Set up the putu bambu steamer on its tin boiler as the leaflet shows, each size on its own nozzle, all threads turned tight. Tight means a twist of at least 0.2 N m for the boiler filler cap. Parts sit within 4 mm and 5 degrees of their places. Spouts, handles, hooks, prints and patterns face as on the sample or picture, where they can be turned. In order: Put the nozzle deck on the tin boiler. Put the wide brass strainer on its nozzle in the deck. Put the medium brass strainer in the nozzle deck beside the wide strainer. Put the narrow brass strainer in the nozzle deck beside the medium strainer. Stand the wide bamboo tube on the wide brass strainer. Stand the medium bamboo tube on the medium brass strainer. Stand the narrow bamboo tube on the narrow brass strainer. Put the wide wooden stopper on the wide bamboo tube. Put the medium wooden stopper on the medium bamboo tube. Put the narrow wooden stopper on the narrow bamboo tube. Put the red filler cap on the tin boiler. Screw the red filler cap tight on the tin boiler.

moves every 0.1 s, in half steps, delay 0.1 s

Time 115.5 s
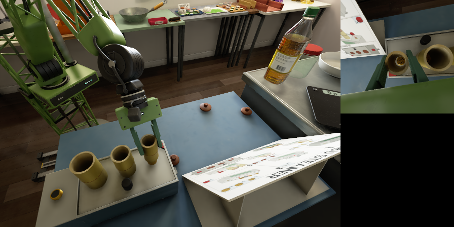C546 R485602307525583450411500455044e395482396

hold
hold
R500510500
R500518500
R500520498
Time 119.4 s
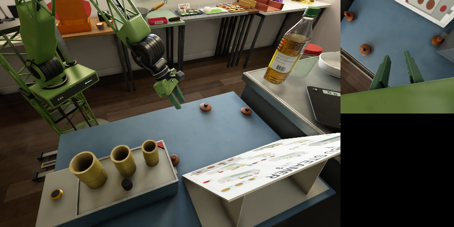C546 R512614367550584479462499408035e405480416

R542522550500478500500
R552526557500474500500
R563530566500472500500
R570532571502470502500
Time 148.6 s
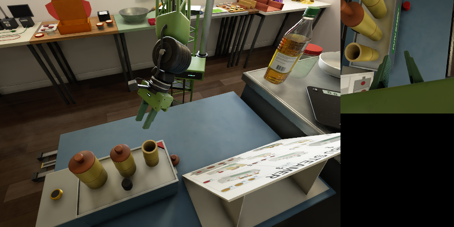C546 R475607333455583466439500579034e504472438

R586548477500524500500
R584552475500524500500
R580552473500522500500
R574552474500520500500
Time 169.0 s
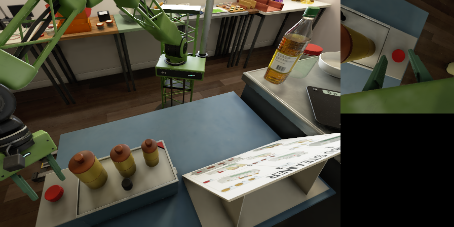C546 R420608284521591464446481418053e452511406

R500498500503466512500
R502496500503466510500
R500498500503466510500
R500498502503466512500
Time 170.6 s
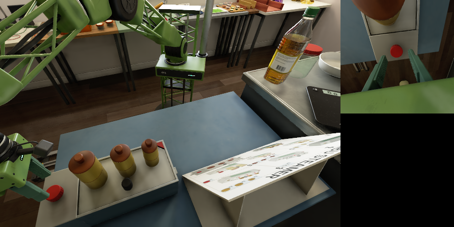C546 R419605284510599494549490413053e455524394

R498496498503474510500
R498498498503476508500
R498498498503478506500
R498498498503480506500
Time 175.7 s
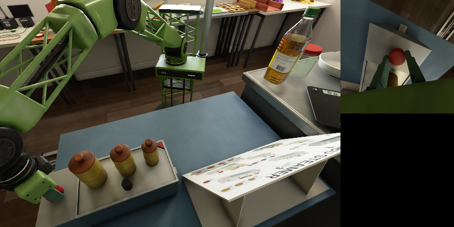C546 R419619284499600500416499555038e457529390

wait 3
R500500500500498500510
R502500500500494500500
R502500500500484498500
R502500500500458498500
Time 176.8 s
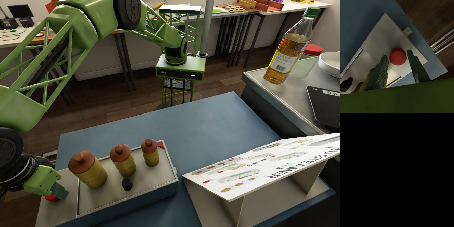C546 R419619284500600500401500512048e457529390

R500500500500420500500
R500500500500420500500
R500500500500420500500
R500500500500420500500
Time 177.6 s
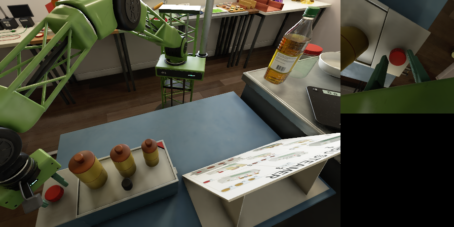C546 R419619284500600500456500410048e457529390

R500500500500420500500
R500500500500420500500
R500500500500418500500
R500500500500418500500
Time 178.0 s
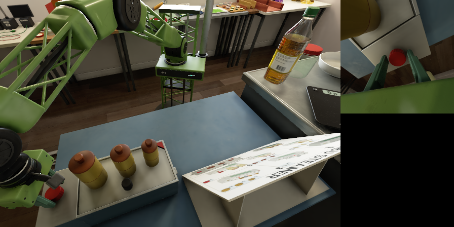C546 R419619284500600500516500401048e457529390

R500500500498420500500
R500500500498424500484
R498500500500452500500
R500502498500490500500
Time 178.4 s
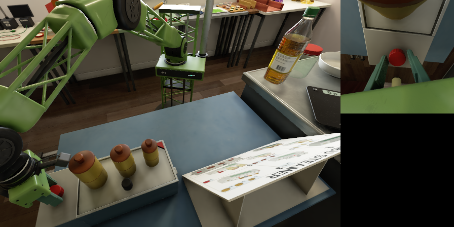C546 R419619284500600500570500428045e457529390

R500502498500530500500
R500500498500562500500
R500500498500578500494
R500502500500582500500
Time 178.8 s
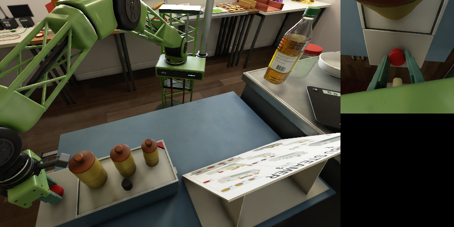C546 R419619284500600500557500418038e457529390

R500502500500584500500
R500500500500582500500
R500500500500580500500
R500500500502580500500
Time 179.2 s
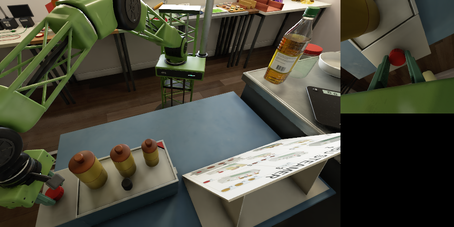C546 R419619284500600500506500400038e457529390

R500502500502582500500
R500502500500582500500
R500502502500582500500
R500500502500582500500
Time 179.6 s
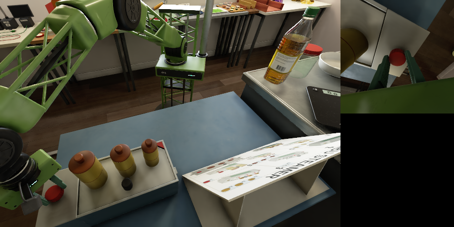C546 R419619284500600500441500419038e457529390

R500500502500580500500
R500500502500580500500
R500500502500580500500
R500500502500580498500
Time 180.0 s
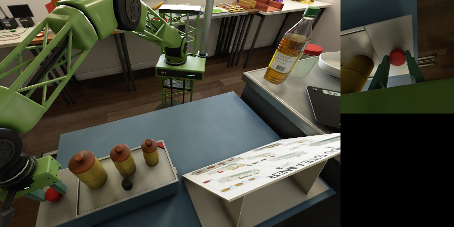C546 R419619284500600500405499469038e457529390

R500502502500580498500
R500502502500582500500
R502500502500582500500
R502500502500560498500
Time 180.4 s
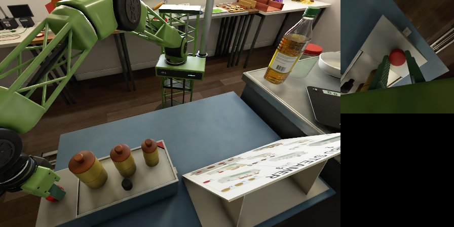C546 R418619284499600500405499530038e457529389

R502500502500526498500
R502500502500506500500
hold
R500500500500500500500
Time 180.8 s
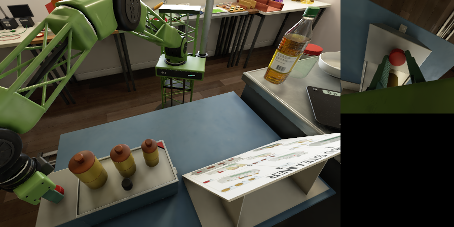C546 R418619284499600500416500555038e457529390

hold
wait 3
R502500502500494500510
R502500502500482500500
R502500502500456500500
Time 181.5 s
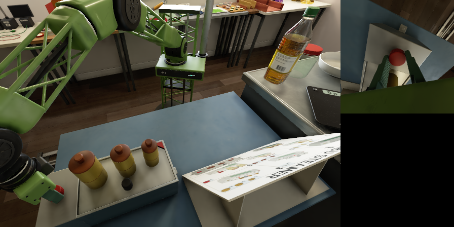C546 R418619284500600500416500554039e457529390

R500502500500432500500
R500500500500422500500
R500500500500420500500
R500500500500420500500
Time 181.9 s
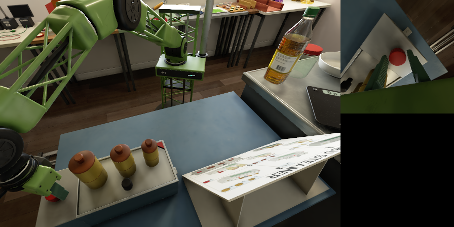C546 R419619284500600500401500511048e457529390

R500500500500420500500
R500500500500420500500
R500500500500420500500
R498500500500420500500
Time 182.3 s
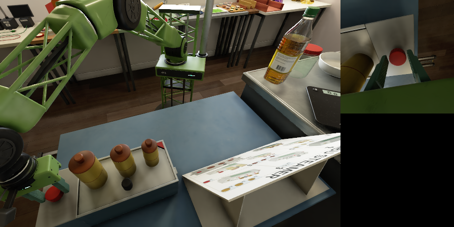C546 R419619284500600500412500452048e457529390

R500500500500420500500
R500500500500420500500
R500500498500420500500
R500500500500420500500
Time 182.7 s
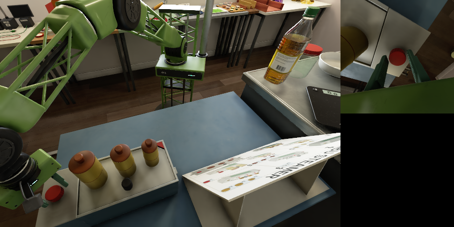C546 R419619284500600500456500410048e457529390

R500500500500420500500
R500500500500420500500
R500502500500420500500
R500500500500420500500
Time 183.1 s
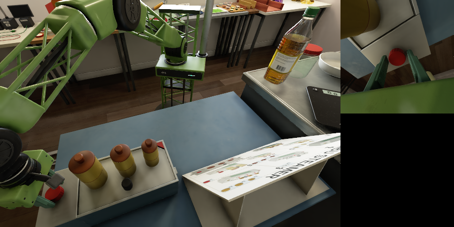C546 R419619284500600500516500401048e457530390

R500498500500420500500
R500500500500422500484
R500500500500450500500
R500500500500488500500
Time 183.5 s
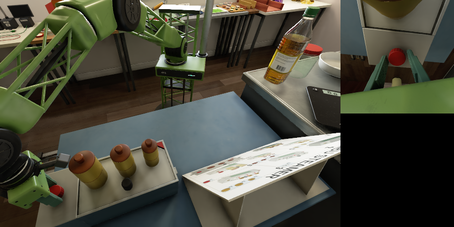C546 R419619284500600500570500428046e457530389

R500500500500530500500
R500500500500564500500
R500500500500578502500
R500500500500582502500
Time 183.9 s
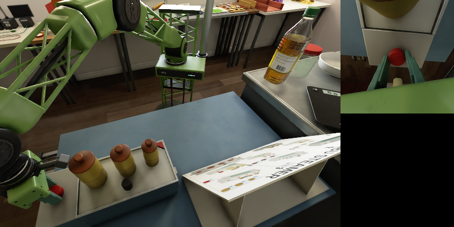C546 R419619284500600500557500418038e457530390

R500500500500582500500
R500500500500580500500
R500500500500578500500
R500500500500580500500
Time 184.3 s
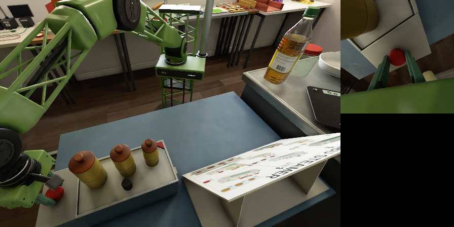C546 R419619284500600500498500400038e457529390

R500500500500582500500
R500500500500582500500
R500500500500580500500
R500500500500580500500
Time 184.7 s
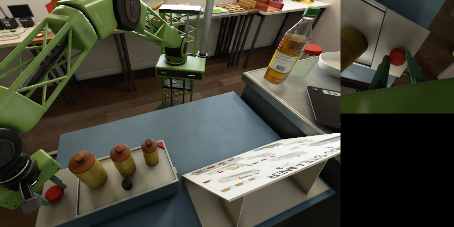C546 R418619284500600500440500420038e457529390

R500500500500580500500
R500500500500580500500
R500500500500580500500
R500500500500580500500
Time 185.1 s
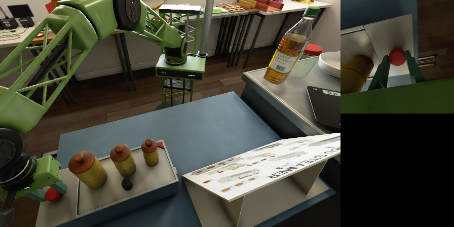C546 R418619284500600500405500469038e457529390

R500500500500582500500
R500500500500582500500
R500500500500582500500
R500500500500560498500
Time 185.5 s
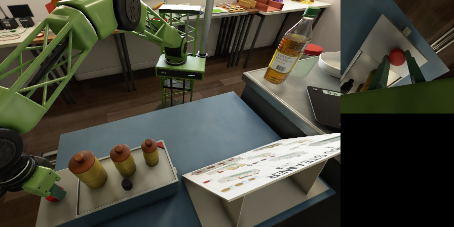C546 R418619284500600500405500530038e457529390

R500500500500526498500
hold
hold
R500500500500494500510
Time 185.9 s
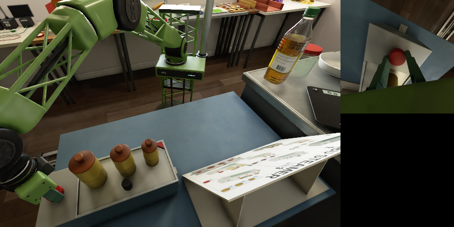C546 R418619284500600500416500554038e457529390

R500500500500484500500
R500500500500458498500
R500500500500434498500
R500500500500422500500
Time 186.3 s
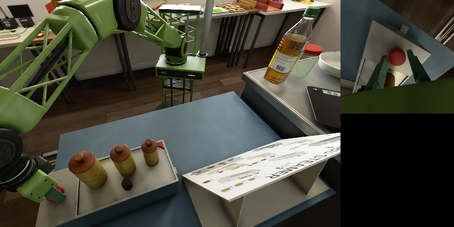C546 R418619284500600500408500540048e457529390

R502500500500420500500
R500500500500420500500
R500500500500420500500
R500500500500420500500
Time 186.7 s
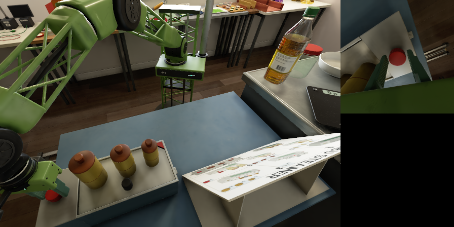C546 R418619284500600500402500481048e457529390

R500500500500418500500
R500500500500418500500
R500500500500420500500
R500500500500420500500
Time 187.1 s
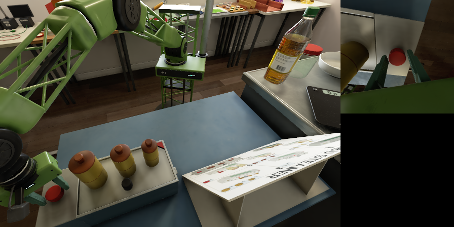C546 R418619284500600500431500427048e457530390

R500500500500420500500
R500500500500420500500
R500500500500420500500
R500500500500420500500
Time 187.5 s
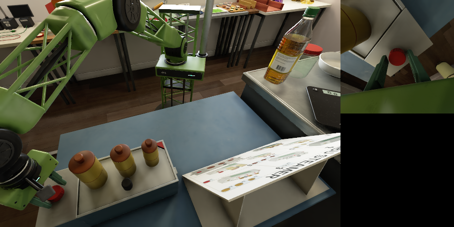C546 R418619284500600500486500401048e457530389

R500500500500420500500
R500500500500420500500
R500500500498420500500
R500500500498422500484
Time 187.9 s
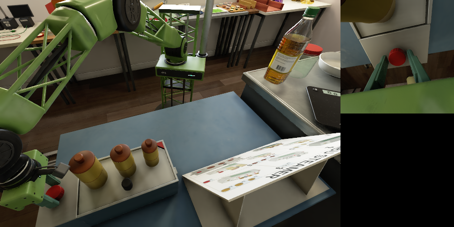C546 R418619284500600500546500411048e457530389

R500500500500452500500
R500502498500490500500
R500500500500530500500
R500500500500562500500
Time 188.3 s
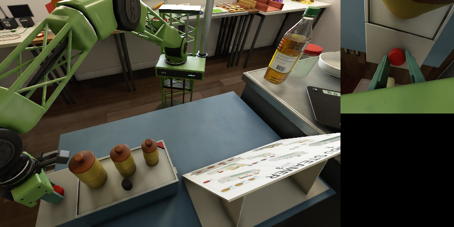C546 R418619284500600500574500432038e457529390

R500500500500578500493
R500500500500582500504
R500500500500582500500
R500500500500580500500
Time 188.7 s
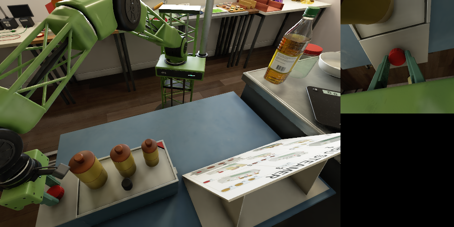C546 R418619284500600500529500404038e457529390

R500500500500578500500
R500500500500580500500
R500500500500582500500
R500500500500582500500
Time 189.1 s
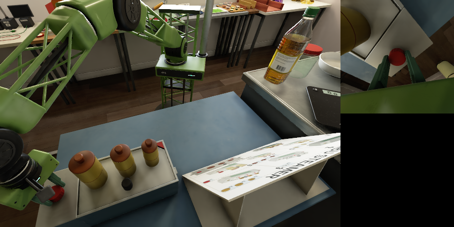C546 R418619284500600500468500405038e457529390

R500500500500582500500
R500500500500580500500
R500500500500580500500
R500500500500580500500
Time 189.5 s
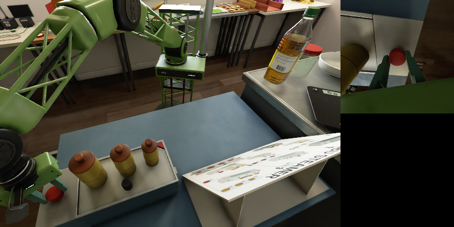C546 R418619284500600500419500442038e457530390

R500500500500580500500
R500500500500580500500
R500500500500580500500
R500500500500582500500
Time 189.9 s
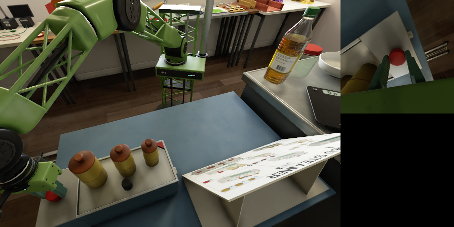C546 R418620284500600500400500499038e457530389

R500500500500582500500
R500500500500560500500
R500500500500526500500
hold
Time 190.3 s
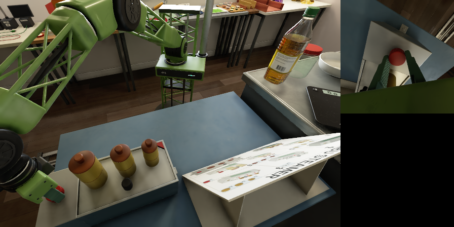C546 R418620284500600500415500552038e457530389

hold
R500500500500494500510
R500500500500484500500
R500500500500460500500
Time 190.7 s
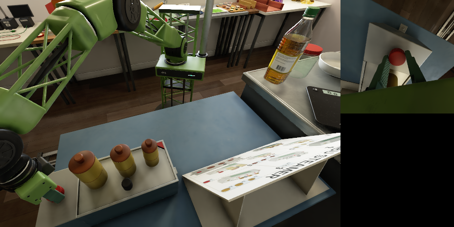C546 R418620284500600500415500553042e457530389

R500500500500434500500
R500500500500422500500
R500500500500418500500
R500500500500418500500
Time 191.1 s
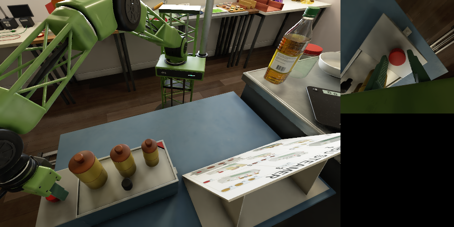C546 R418620284500600500401500512048e457530389

R500500500500420500500
R500500500500420500500
R500500500500420500500
R500500500500420500500
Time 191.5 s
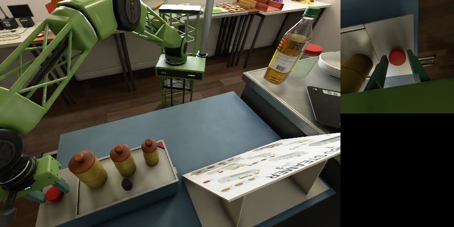C546 R418620284500600500412500452048e457530389

R500500500500420500500
R500500500500420500500
R500500500500420500500
R500500500500420500500
